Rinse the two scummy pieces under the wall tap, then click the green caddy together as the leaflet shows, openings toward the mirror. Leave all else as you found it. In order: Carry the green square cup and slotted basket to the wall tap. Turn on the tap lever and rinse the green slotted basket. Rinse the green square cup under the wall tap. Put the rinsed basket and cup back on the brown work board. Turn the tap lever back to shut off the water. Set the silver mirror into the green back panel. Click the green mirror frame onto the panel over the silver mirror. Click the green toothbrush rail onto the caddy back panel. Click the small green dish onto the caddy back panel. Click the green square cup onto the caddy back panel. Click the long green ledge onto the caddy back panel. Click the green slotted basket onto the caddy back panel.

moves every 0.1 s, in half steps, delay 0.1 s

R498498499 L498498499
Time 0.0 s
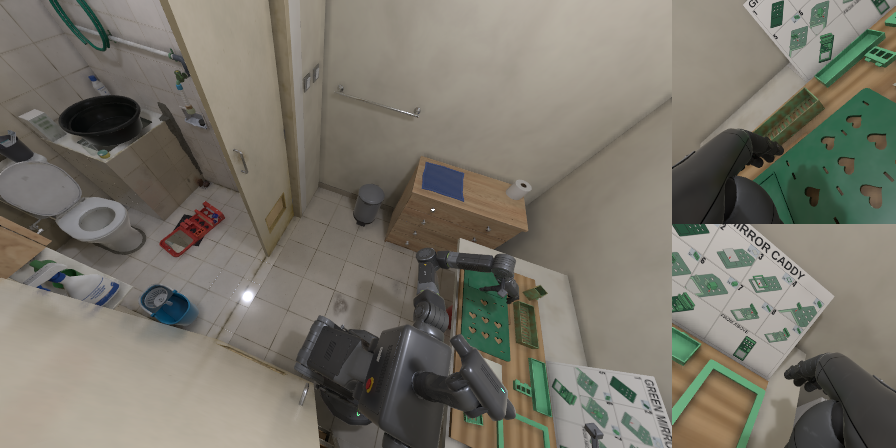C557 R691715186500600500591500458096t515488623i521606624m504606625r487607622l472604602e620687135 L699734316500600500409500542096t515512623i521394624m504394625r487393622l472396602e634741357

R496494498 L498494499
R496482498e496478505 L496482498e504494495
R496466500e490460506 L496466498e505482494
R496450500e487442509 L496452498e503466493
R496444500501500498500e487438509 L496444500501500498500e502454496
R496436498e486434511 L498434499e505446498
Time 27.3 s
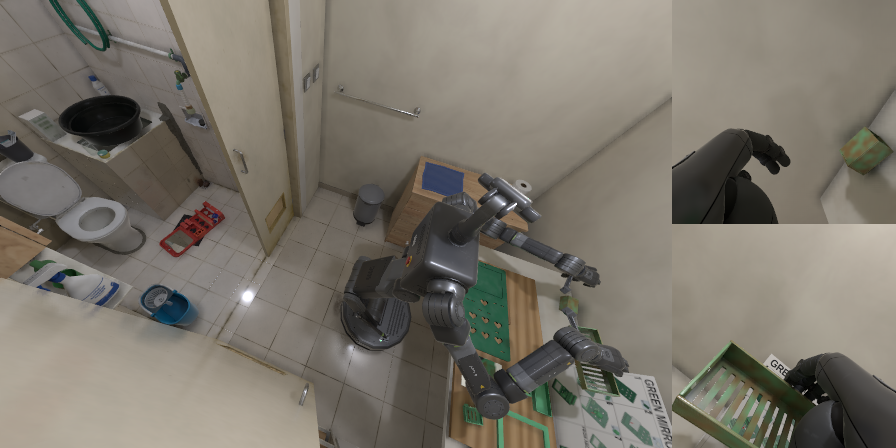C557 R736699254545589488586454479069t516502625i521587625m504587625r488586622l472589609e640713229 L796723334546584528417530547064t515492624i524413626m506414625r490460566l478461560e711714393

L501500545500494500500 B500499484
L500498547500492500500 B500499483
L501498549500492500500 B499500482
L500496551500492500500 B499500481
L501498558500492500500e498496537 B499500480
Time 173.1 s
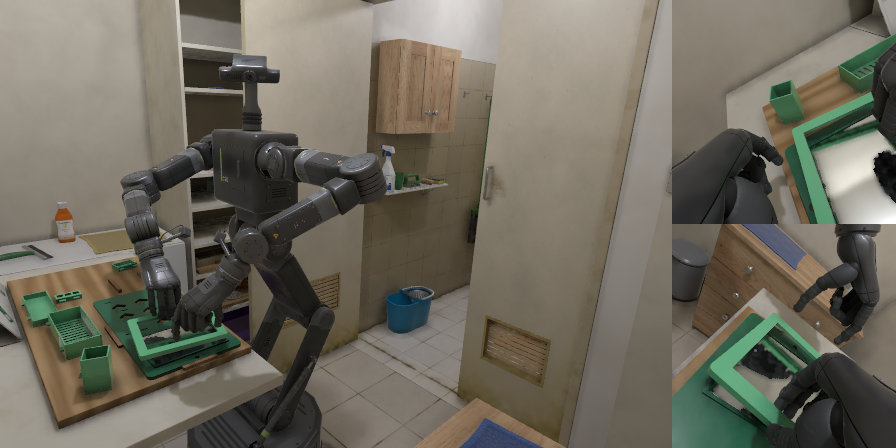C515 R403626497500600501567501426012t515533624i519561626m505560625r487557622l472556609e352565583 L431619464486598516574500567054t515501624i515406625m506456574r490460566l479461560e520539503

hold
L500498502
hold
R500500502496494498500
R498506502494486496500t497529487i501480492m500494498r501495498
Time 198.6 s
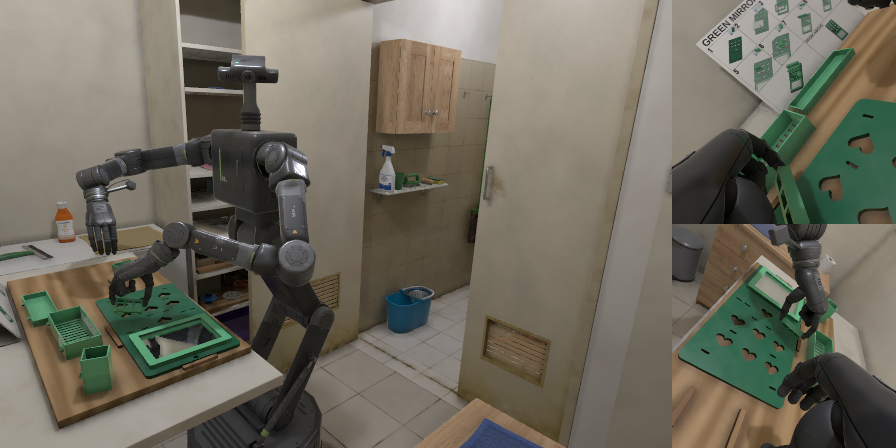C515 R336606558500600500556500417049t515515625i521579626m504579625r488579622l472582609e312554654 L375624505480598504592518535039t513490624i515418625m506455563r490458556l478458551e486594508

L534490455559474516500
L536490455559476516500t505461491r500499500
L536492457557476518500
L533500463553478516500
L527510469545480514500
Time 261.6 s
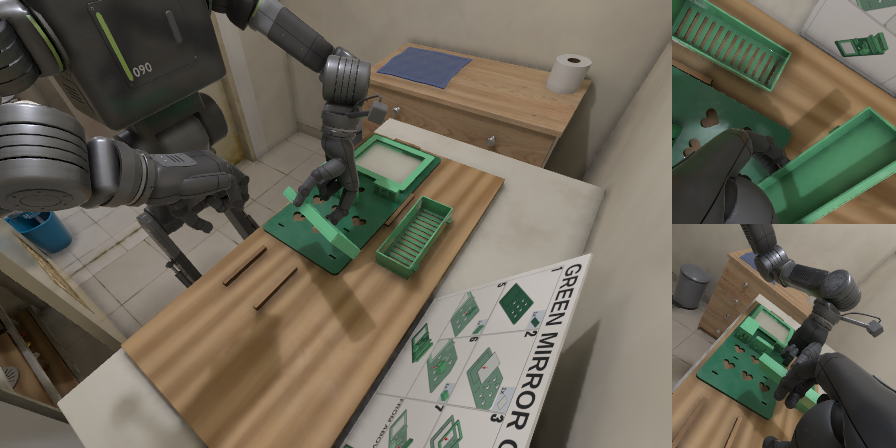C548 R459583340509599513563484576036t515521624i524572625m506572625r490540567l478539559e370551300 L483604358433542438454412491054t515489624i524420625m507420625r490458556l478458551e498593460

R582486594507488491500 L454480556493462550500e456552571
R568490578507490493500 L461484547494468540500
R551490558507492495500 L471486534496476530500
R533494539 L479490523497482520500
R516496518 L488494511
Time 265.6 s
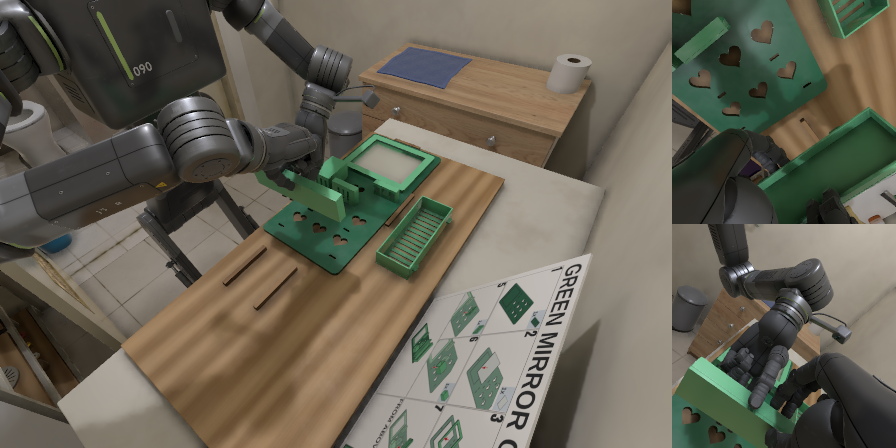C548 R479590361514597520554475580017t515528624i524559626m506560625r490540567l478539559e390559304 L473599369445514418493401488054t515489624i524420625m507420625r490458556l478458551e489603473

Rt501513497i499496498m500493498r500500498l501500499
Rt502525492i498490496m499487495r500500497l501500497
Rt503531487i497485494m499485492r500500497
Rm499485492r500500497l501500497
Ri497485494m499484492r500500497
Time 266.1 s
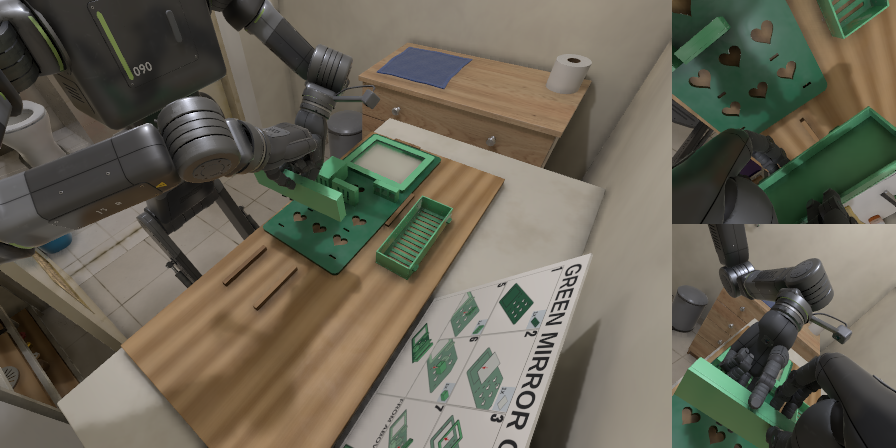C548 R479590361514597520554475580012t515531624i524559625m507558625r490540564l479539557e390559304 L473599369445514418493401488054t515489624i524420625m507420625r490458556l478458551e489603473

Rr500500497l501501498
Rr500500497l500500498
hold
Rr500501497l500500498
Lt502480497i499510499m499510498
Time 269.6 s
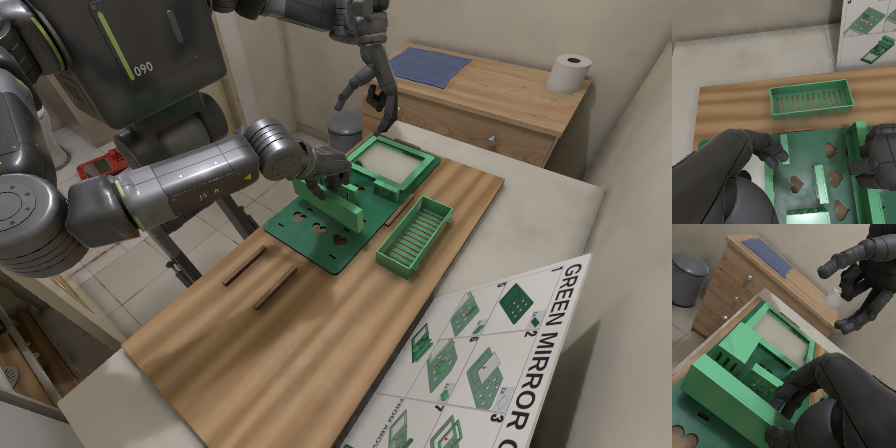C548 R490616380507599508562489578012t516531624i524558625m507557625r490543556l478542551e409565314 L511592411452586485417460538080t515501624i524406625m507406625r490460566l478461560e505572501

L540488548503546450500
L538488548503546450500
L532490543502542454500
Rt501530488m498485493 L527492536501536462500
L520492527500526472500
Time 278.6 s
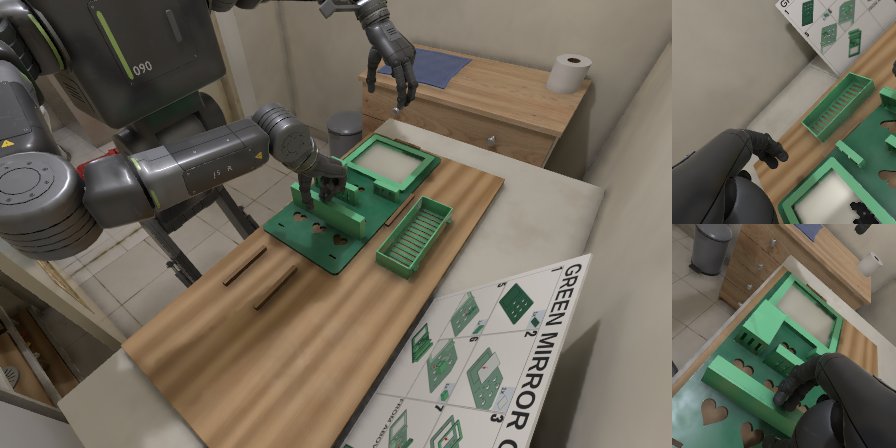C548 R485621378491599489562514577030t515522625i523566624m506569624r490540566l478539560e415561317 L524589427500600500434500576080t515501624i524406625m507406625r490460566l478461560e497558521

Ri502516503m501510503
Ri502517503
R493520493t500496500i502522502m501515503 L504504488t500504500i500495500m500495500
R493494495t500490500i502530501m500522502 L508516469500498500500
R484466484t500490500i502533499m500525501 L514532443500494500500
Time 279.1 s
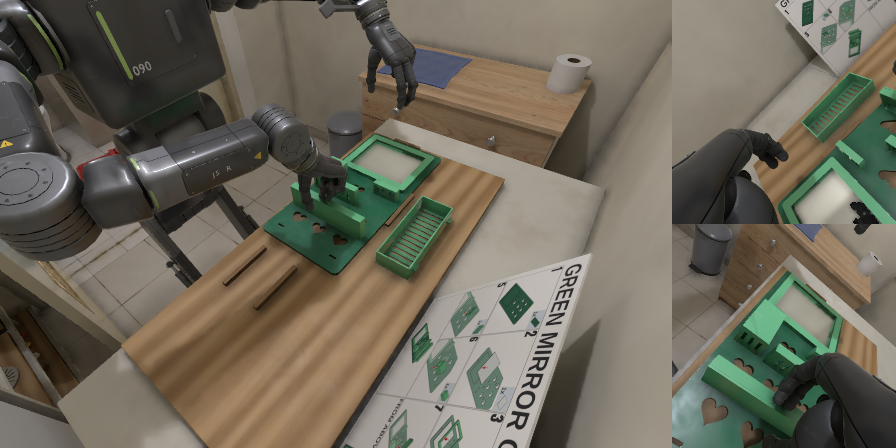C548 R484620378491599489562515577036t515520625i523570625m506572625r490540566l478539560e415560316 L525590426500600500434500575085t515503624i524403625m507403625r490460566l478461560e498561519

R470438466500502500500t500493500i501529498m500521500 L519546422500492500500t500501500
R449422434503506496500i499498499m500501499 L521554406500490500500
R424428409505510495500i499485501m500490500e397462439 L521556396500490498500
R410442395505510495500i499484501m500488500e373468440 L519558392500490498500
R408448390507510495500e363472451 L521562392500490498500
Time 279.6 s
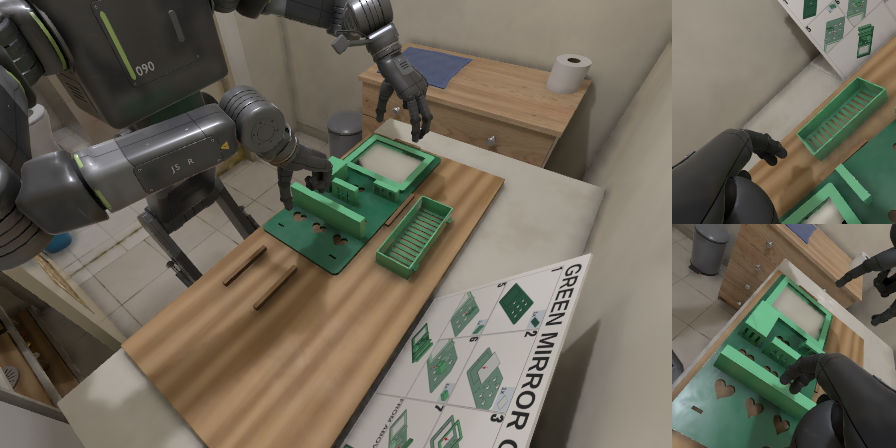C548 R474607365492599490566513574061t515512625i524588625m506587626r490540566l478539560e396553305 L531602406499600500429499571089t515505624i524401625m507401625r490460566l478461560e504578495

R410452391507510495500i500496500 L523564392498488498500
R412450391507512495500 L527564393498488498500
R413454397505510495500i500499500 L526562399498488498500
R424458409505508497500 L523554410498490498500
R437466427505508497500 L516544428498492498500
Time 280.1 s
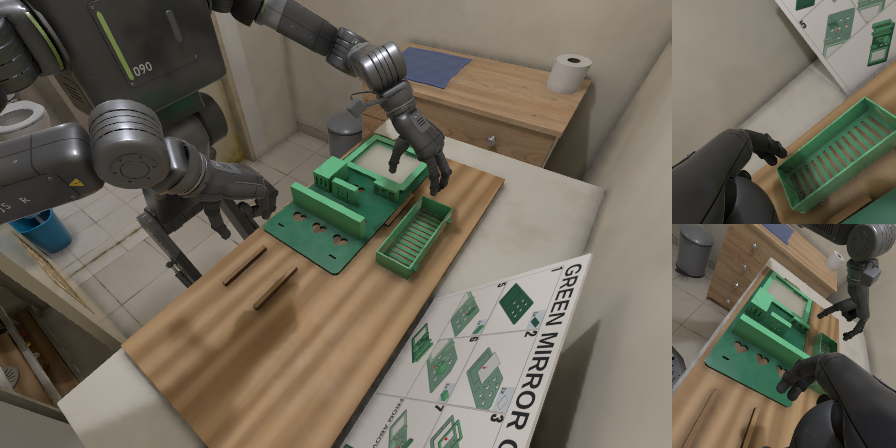C548 R455596341496600495572506569056t515512625i524582625m506583626r490540566l478539560e369549299 L536616383499600500424499565089t515505624i524401625m507401625r490460566l478461560e504586474

R453474445 L513532447
R468482465502504498500 L511520467500496498500
R486490484 L506510485
hold
L500498502498500500500
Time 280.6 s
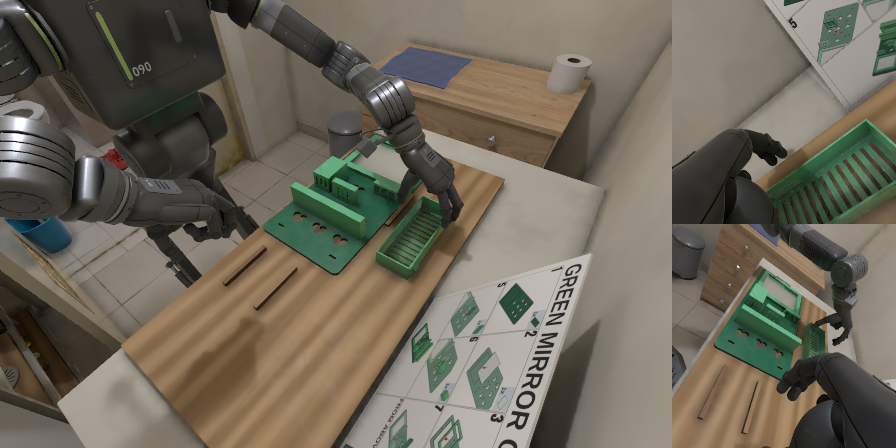C548 R445591328498600498575502566056t515512625i524582625m506583626r490540566l478539560e354547300 L539623370500600501421500561089t515505624i524401625m507401625r490460566l478461560e502588461

L499498504
hold
hold
R499498504
R501498504
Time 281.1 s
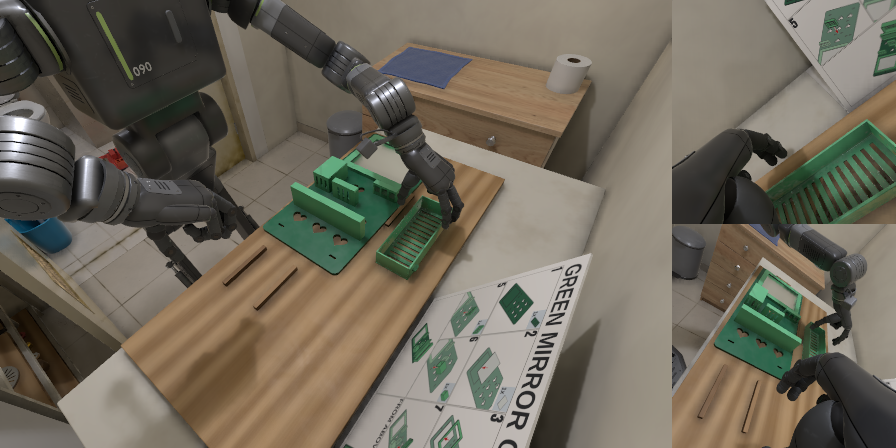C548 R445591328498600498575503566056t515512625i524582625m506583626r490540566l478539560e354547300 L539623371500600500421500561089t515505624i524401625m507401625r490460566l478461560e502588462

hold
hold
hold
L500506502
L501518504
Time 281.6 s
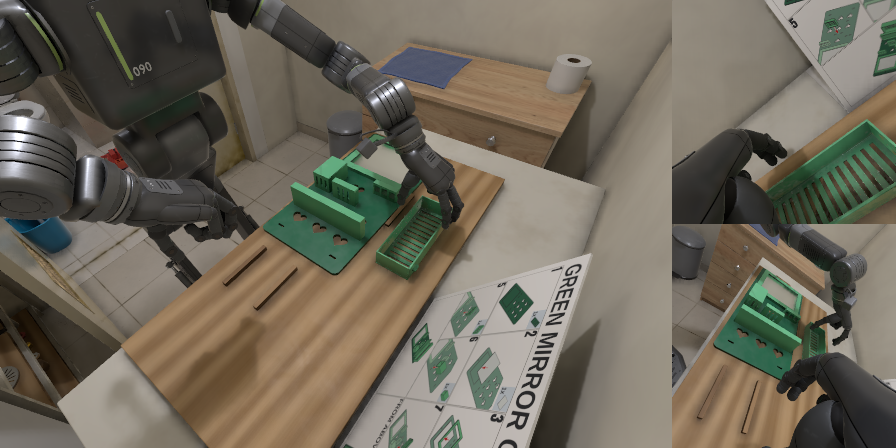C548 R446591328498600498575503566056t515512625i524582625m506583626r490540566l478539560e354547300 L539623371500600500421500561089t515505624i524401625m507401625r490460566l478461560e502588462

L501532504500498502500
L501538504
L501538504
L500534502
L500526502
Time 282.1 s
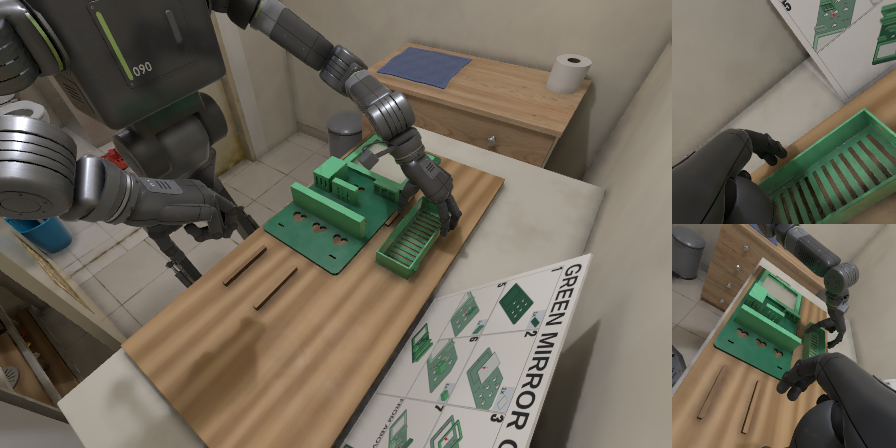C548 R446591328498600498575503566056t515512625i524582625m506583626r490540566l478539560e354547300 L540631371499600500420500561089t515505624i524401625m507401625r490460566l478461560e500591462

L498518502
hold
L499502504
hold
hold
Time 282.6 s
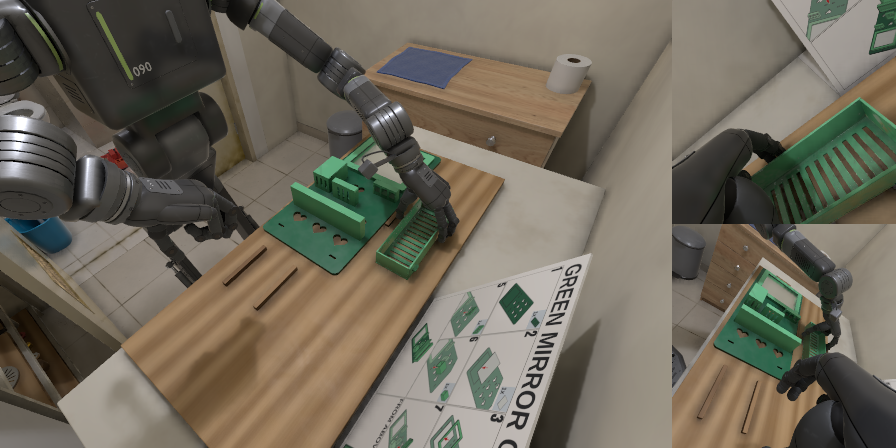C548 R446591328498600498575503566056t515512625i524582625m506583626r490540566l478539560e354547300 L540635371500600500421500561089t515505624i524401625m507401625r490460566l478461560e499592462

hold
R515492520502496498500 Lt500497500i500504500m500503500
R537484539507492495500e541496494 Lt500495500i500506500m500505500
R560474563512486489500 Li500506500
R576466577514482486500 Lt500496500i500506500m500505500
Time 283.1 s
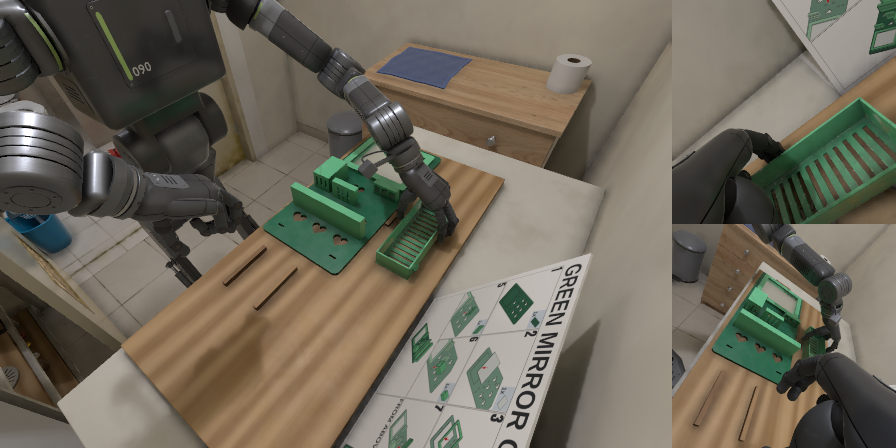C548 R450590333500600501573499569056t515512625i524582625m506583626r490540566l478539560e361547299 L540635371500600500420500561081t515501625i524406625m507405625r490460566l478461560e499593462

R586462591516478484500 Lt500496500i500506500m500505500
R590462593516478484500 Lt500496500i500506500m500505500
R583464586516480486500 Lt500499500i500499500m500505500
R571468572514484488500e581504511 Lt500501500i500499500m500505500
R553476556512488489500e565506513 Lt500496500i500503500m500501500
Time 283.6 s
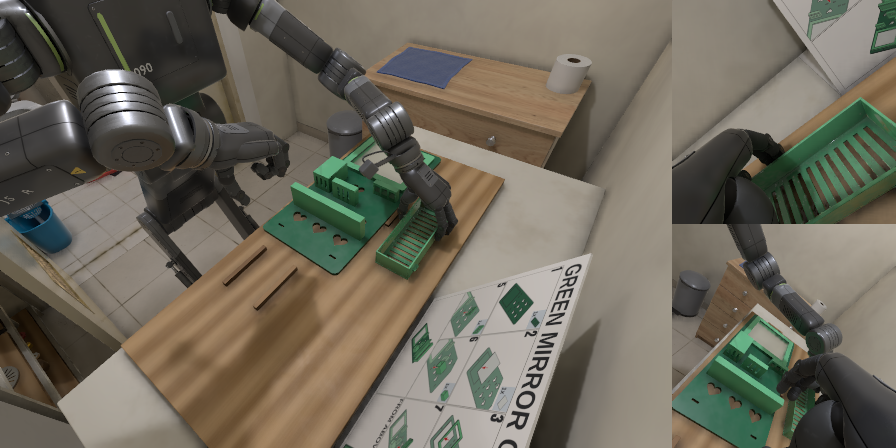C548 R470581353510598515559482579056t515512625i524582625m506583626r490540566l478539560e383550301 L540635371500600500420500561073t516499624i524410625m507411625r490460566l478461560e499592462

R537482541507492491500e545502510 Lt500485500i499509500m500505499r500499498l501499498
R519490525 Lt500475499i499513500m500509499r500500497
L498492500t501473499i499513500m499512499r500500497l501499497
L498472500t501473498i499515500m499513498r500500497
L498442500r500500497l500500498e516478498
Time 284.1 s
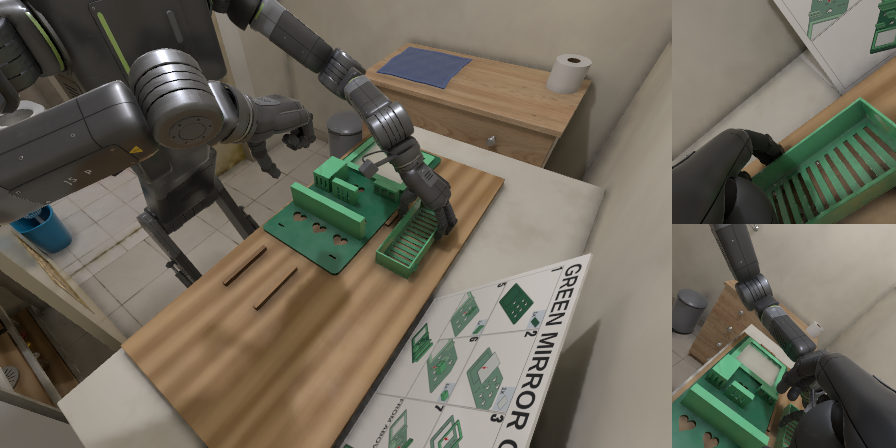C548 R477578361513597520554476581056t515512625i524582625m506583626r490540566l478539560e389550302 L540635371499600500420500561070t515496625i524412625m506412625r490460563l479460557e499592462

L496410501500498502500r500500497l500500498e525466495
L488392500499492508500r500500497l500500498
L468398500497480522500
L447420501495468538500r500499497l500499498
L433450503493460550500
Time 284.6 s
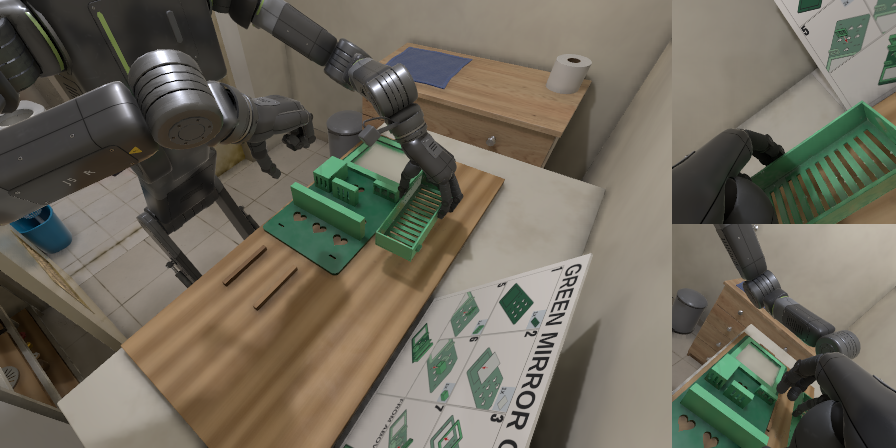C548 R477578361513597520554476580056t515512625i524582625m506583626r490540566l478539560e389550302 L536614371491600498416494554069t515496624i524412625m506412625r490460559l479460554e503586459

L429470502493458552500
L427484502493456553500r500499498l500499498
L429486504493456552500
L429486504493456552500
L429486504493458552500r499498499e482522500
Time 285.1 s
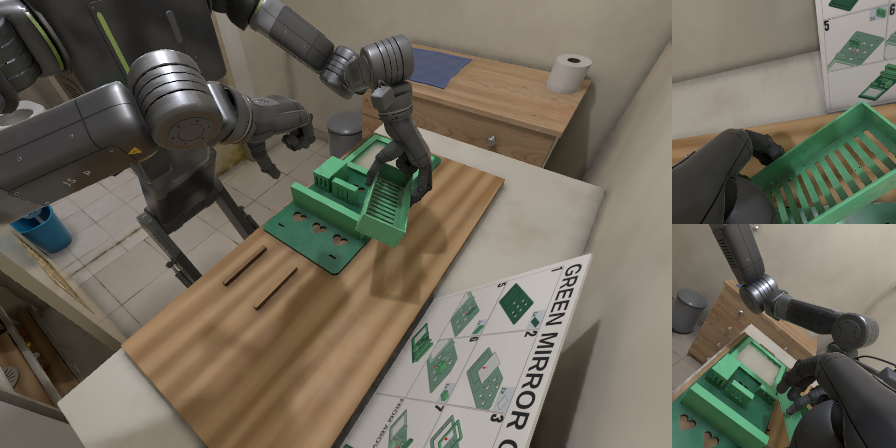C548 R477579360513597520554476580056t515512625i524582625m506583626r490540566l478539560e389550302 L520608370458589483411463527069t515496624i524412625m506412625r490458556l478458551e500589455

L427486504491458551500e496510516
L426486506491458551500e507500533
L426488508493456552500e503506537
L426486506493456552500e497510536
L425488506493456553500e481526532
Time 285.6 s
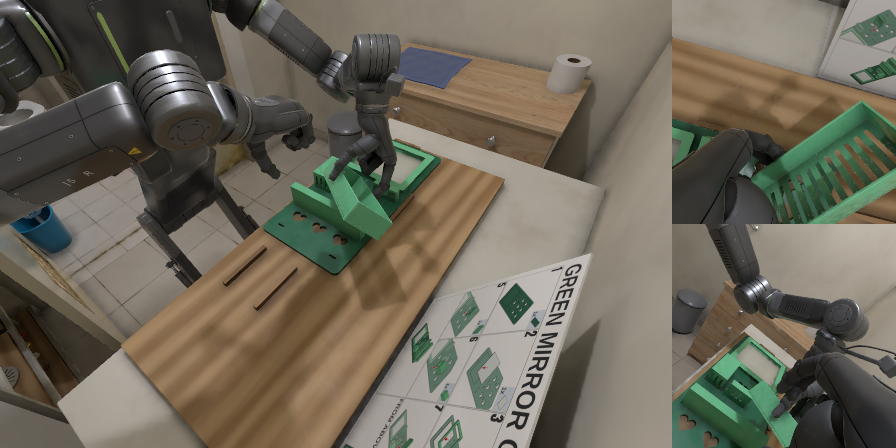C548 R477579360513597520554476580056t515512625i524582625m506583626r490540566l478539560e389550302 L500604370435561455432427500069t515496624i524412625m506412625r490457555l478458551e498593461

L421488505491458553500
L423488505491458551500
L421486505491458551500
L431488505494462546500
L439490504494468540500
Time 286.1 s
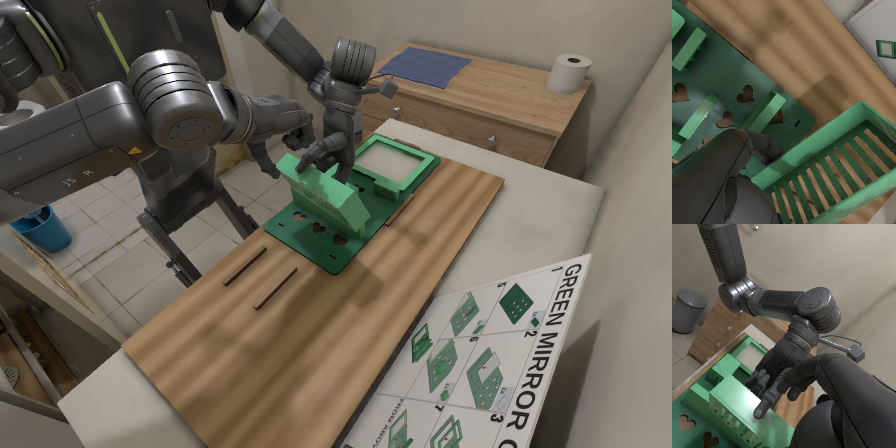C548 R477578360513597520554476580056t515512625i524582625m506583626r490540566l478539560e389550302 L482600370436528428471405488069t515496625i523412625m506412625r490457555l478458551e487605466

L453492502496476530500
L465494501495482522500
L482496501498490512500
L492496503499496506500
hold
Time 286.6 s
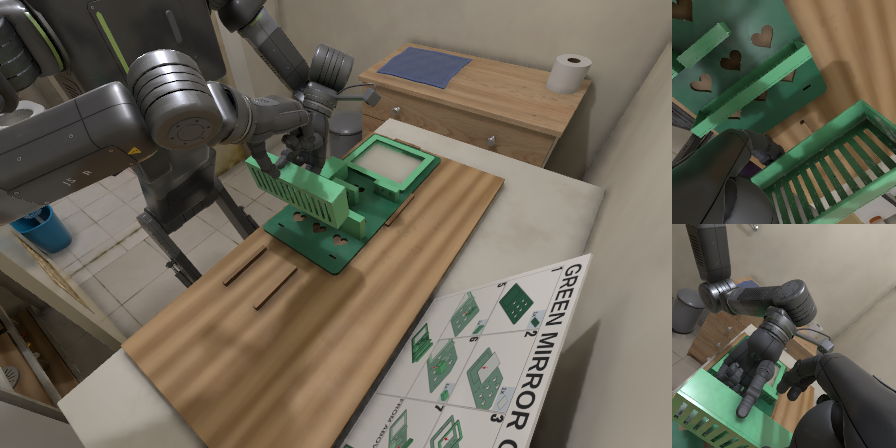C548 R477578360513597520554476580056t515512625i524582625m506583626r490540566l478539560e389550302 L473599369445514418492401488069t515496625i523412625m506412625r490457555l478458551e479610468

hold
hold
R502510502502500500500
R504524503504502503500
R505538505505504505500
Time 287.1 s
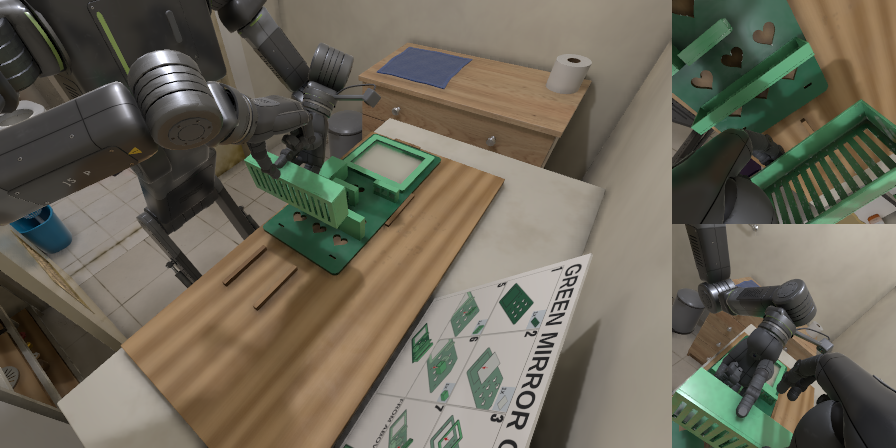C548 R477579360513597520554476580056t515512625i524582625m506583626r490540566l478539560e389550302 L473598369445514418493401488069t515496625i523412625m506412625r490457555l478458551e479610468

R503540506
R501536506
R499526506
R499512504
R499504504
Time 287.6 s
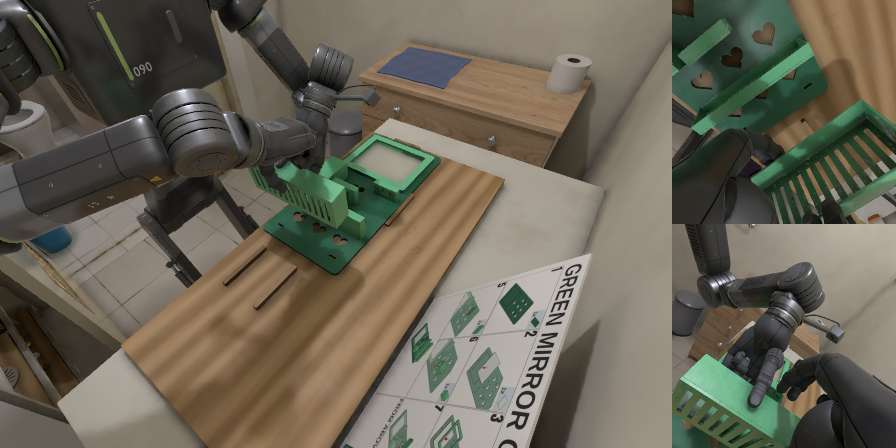C548 R478588361512597522556475579056t515512625i524582625m506583626r490540566l478539560e390555303 L473598369445514418493401488069t515496625i523412625m506412625r490457555l478458551e479610468

hold
hold
hold
Rt500504500i500495500m500494500
hold
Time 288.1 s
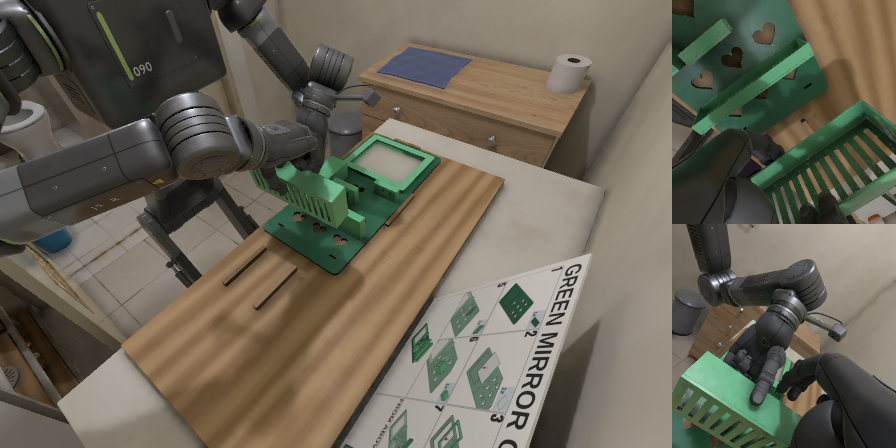C548 R478589361512597522556475579055t515512625i524582625m506583626r490540566l478539560e390556303 L473598369445514418493401488069t515496625i523412625m506412625r490457555l478458551e479610468

Rt500504500i500495500m500494500
Rt500504500i500495500m500494500
Rt500504500i500495500m500494500
Rt500504500i500495500m500494500
Rt500504500i500495500m500494500
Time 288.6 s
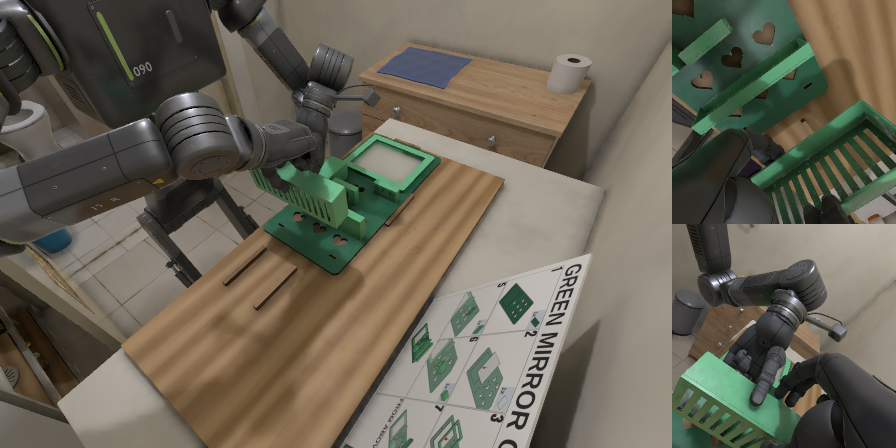C548 R478588362512597522556475579039t515518625i524573625m506572626r490540566l478539560e390556303 L473598369445514418493401488069t515496625i523412625m506412625r490457555l478458551e479610468

Rt500505500i500495500m500494500
Rt499500500i500495500m500499499
Rt500508498i499497499m500496498
Rt501520495i499492498m500490496r500500498l501500498
Rt502531491i498487496m499485495r500500497
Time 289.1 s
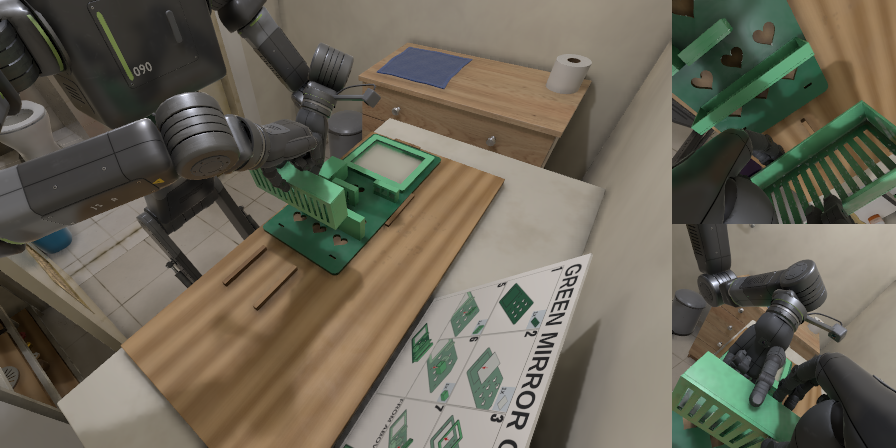C548 R478588362512597522556475579035t515519625i524569626m506569626r490540566l478539560e390556303 L473598369445514418493401488069t515496625i523412625m506412625r490457555l478458551e479610468

Rt503532490i498485496m499484494r500500497l501500497
Ri498484496m499483494r500500497
Rr500500497l501500498
Rr500500497l500500498
Rr500500497l500500498
